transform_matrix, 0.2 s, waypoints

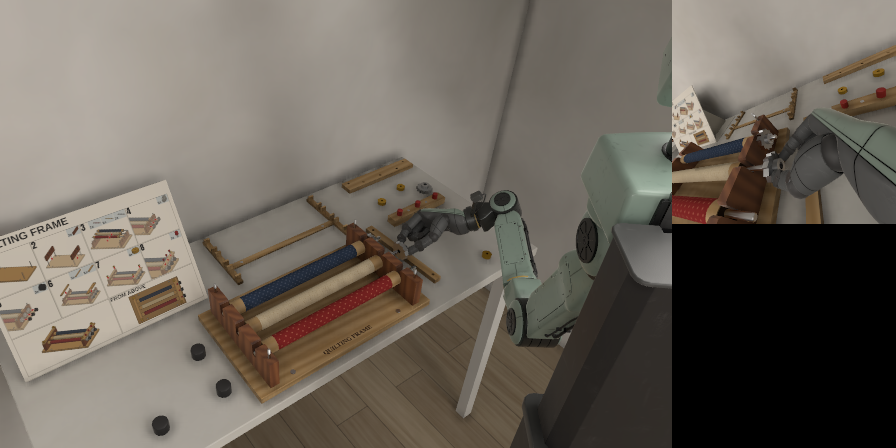R 537 265 890, -63 65 -44, 76 62 -18, 8, tips 19 39 148, 21 77 150, 9 54 76, -14 52 67. Base. Camera -602 395 1871, 77 4 -63, 8 -100 4
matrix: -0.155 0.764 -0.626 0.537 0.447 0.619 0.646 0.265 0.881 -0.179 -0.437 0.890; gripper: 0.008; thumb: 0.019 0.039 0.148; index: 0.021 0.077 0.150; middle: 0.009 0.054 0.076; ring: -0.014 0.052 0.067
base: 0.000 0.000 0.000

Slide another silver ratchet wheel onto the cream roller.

matrix: -0.127 0.777 -0.616 0.533 0.428 0.604 0.673 0.268 0.895 -0.179 -0.409 0.889; gripper: 0.000; thumb: 0.020 0.046 0.147; index: 0.022 0.070 0.149
